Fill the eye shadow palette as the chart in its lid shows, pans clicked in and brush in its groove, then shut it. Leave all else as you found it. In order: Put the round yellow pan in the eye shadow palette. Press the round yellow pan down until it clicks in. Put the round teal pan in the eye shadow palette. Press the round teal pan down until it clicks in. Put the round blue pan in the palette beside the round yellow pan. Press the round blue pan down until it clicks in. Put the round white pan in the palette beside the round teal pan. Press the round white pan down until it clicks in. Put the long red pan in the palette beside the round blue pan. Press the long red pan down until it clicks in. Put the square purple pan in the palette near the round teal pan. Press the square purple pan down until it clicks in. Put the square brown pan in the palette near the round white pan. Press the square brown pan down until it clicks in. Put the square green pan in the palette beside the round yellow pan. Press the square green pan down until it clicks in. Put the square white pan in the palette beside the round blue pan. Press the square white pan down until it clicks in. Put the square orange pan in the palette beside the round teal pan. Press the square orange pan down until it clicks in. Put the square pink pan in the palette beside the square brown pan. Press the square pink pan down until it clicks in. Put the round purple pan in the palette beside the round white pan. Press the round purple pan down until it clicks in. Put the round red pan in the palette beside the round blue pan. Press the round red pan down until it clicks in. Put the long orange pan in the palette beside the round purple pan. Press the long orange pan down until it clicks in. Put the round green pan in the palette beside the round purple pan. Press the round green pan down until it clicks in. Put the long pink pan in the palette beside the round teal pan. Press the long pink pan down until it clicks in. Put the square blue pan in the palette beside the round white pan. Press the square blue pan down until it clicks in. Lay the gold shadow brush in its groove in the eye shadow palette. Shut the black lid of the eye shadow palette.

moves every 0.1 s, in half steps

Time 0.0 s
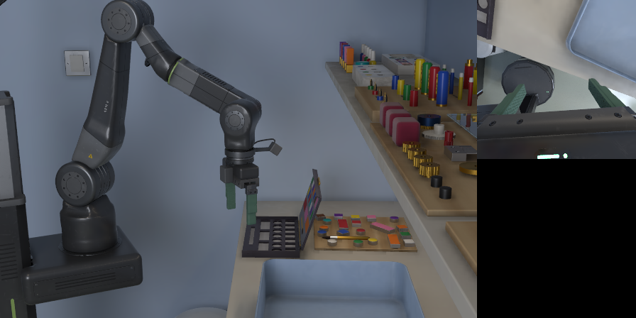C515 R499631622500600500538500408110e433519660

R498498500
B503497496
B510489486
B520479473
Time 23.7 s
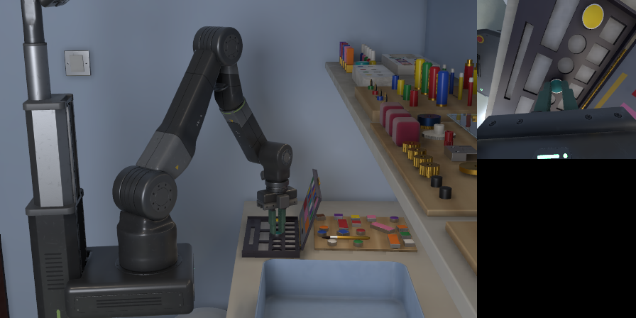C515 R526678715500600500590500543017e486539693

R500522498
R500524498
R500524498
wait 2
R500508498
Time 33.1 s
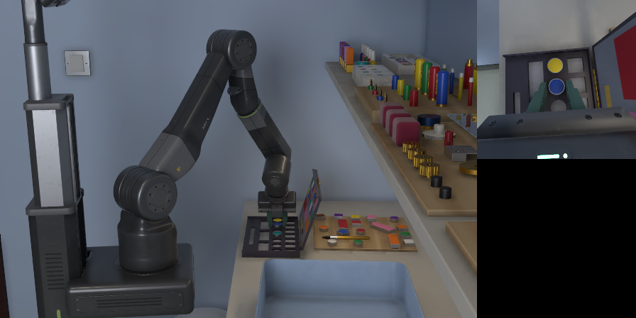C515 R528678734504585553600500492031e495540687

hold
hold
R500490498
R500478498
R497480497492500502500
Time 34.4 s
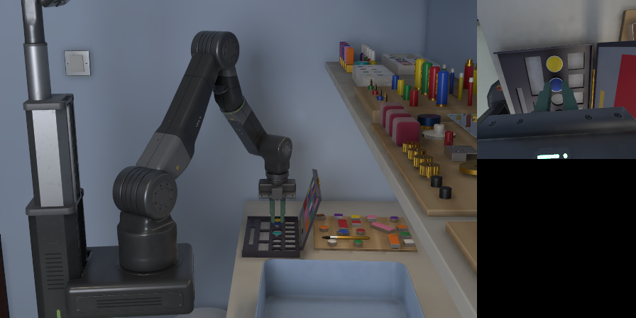C515 R528676734500600503600500492017e484542699

R500500498488500501500
R500502498
R499508496
R500512498
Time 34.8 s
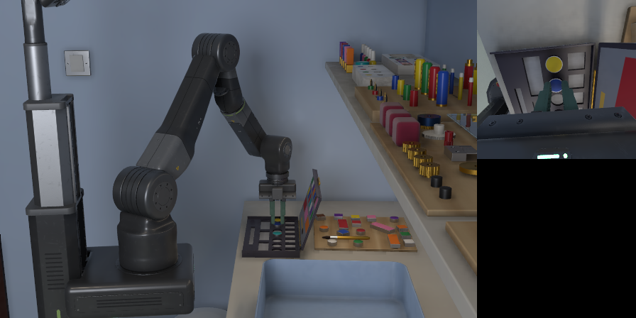C515 R528678734500600500600500492017e484543701

R500514498
R498514498
R498520498
R498520498
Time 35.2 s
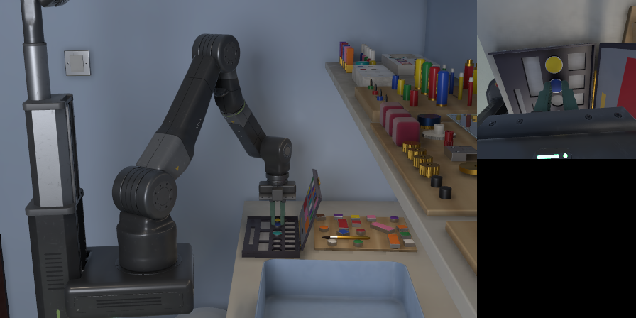C515 R528678734501600500600499492017e485544701

hold
hold
R498508498
R500494498
R499474494
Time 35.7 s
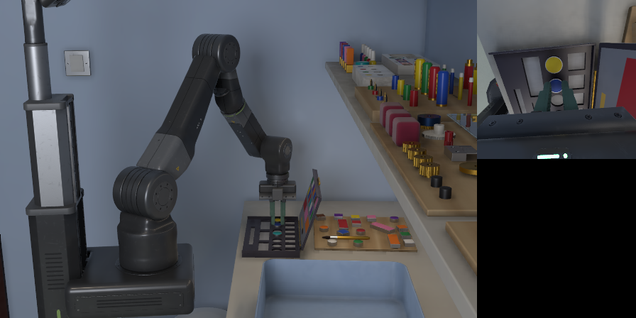C515 R528677734500600500600500492017e485544701

R499454486502498500520
R501444459502490500500
R505444433502484502500
R505452415504480501500
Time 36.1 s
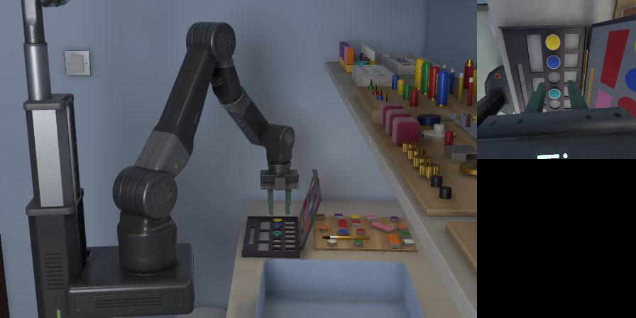C515 R529666723500600502600500501037e482535691

R507460404504476501500
R506466402504476501500
R506468402504476499500
R508470400504476499500
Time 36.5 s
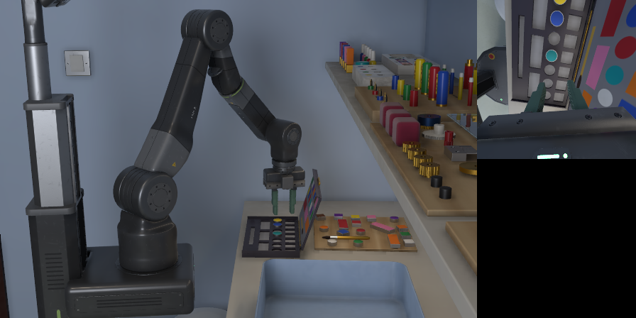C515 R530658702499600506598500520037e480527676

R510472399504476501500
R512476401504474501500
R514478400504474501500
R525484402504472501500
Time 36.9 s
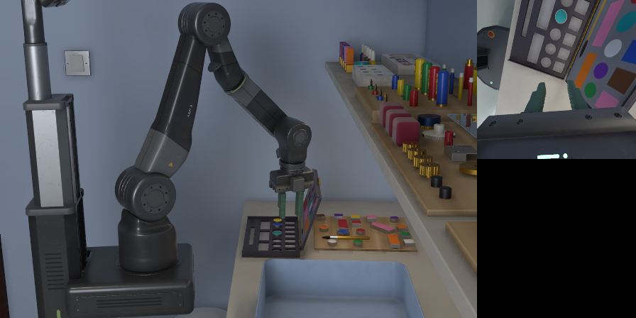C515 R534653679497599509592499538037e479522662

R534494408505472503500
R550504429503470503500
R566512456503470503500
R578518492503468503500
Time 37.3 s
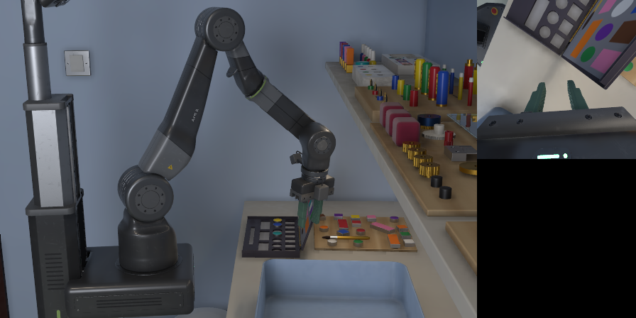C515 R546654666491599512581500558037e488525656

R585520522503466503500
R581522547502466502500
R574522563502466502500
R560522575500468502500
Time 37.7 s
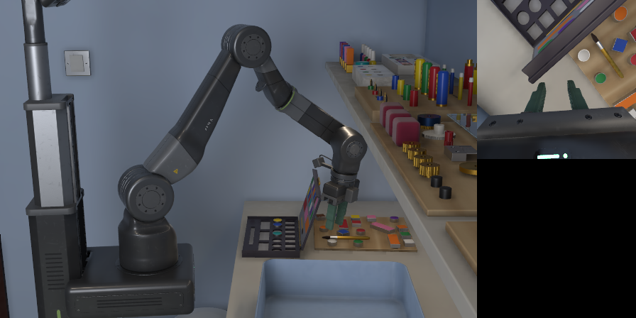C515 R564660678486598510563501578037e504536662

R547524582500470500500
R523532583502474498500
R503538575501478496500
R490540547501486496500
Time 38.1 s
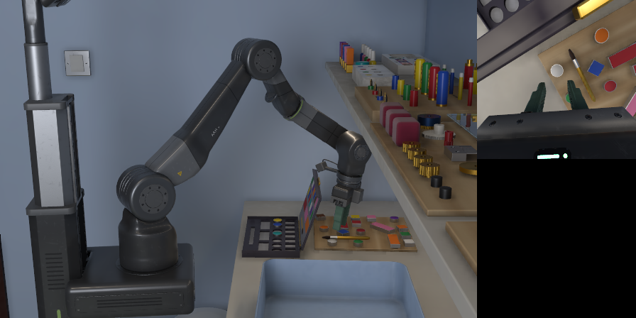C515 R568667695485599507547500588037e510545673

R484538520
R488522503
R496506499
hold
hold
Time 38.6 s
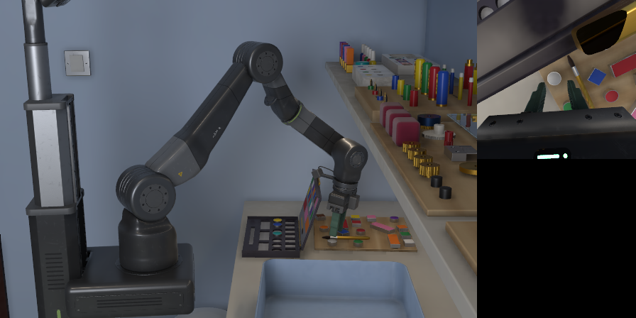C515 R566672696486599508547500589037e511547676

R493514497
R487528499
R487528499
R489520498
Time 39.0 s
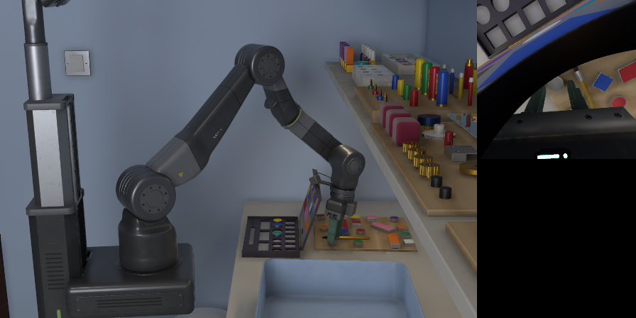C515 R565677696486599508547500588037e512549677

R494514499
R498508498
hold
hold
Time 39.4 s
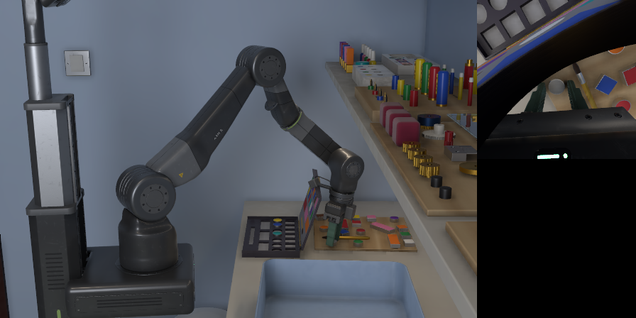C515 R564679696486599508547500588037e513550678

R498498500500500498463
hold
hold
hold
